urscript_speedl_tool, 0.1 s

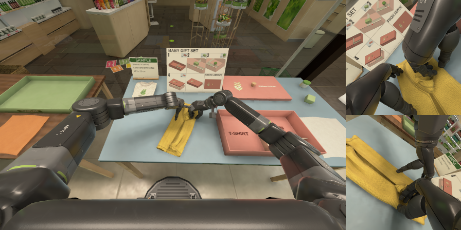R 133 581 421, 0 100 1, -92 0 40, 10, tips 15 34 125, 21 59 125, 4 59 125, -12 60 122, -28 62 110. L 40 585 463, 0 100 -1, -38 -1 -92, 96, tips 15 10 124, 21 -104 125, 4 -104 126, -13 -104 122, -27 -100 104. Base. Head 0 52. Camera 615, 0 80 60, 100 0 0

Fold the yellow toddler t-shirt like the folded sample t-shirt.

speedl(in_tool([0.007, 0.004, 0.003, 0.02, 0.06, -0.06]), a=5) # right
rq_move(228) # right
set_thumb([0.000, 0.000, 0.000]) # right
set_index([0.000, 0.000, 0.000]) # right
set_middle([0.000, 0.000, 0.000]) # right
set_ring([0.000, 0.000, 0.000]) # right
set_little([0.000, 0.000, 0.000]) # right
speedl(in_tool([0.000, 0.000, 0.000, 0.00, 0.00, 0.00]), a=5) # left
rq_move(0) # left
set_thumb([0.000, 0.000, 0.000]) # left
set_index([0.000, 0.000, 0.000]) # left
set_middle([0.000, 0.000, 0.000]) # left
set_ring([0.000, 0.000, 0.000]) # left
set_little([0.000, 0.000, 0.000]) # left
set_base([0.000, 0.000, 0.00])
set_head([0.00, 0.00])
